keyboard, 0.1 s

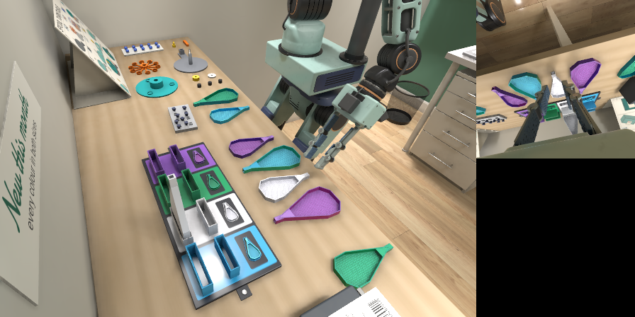R 216 472 519, -51 82 -27, 47 0 -88, 33. Base. Camera 543, 2 68 73, 100 -3 0

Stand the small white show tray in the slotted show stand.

> a1 f2 s1
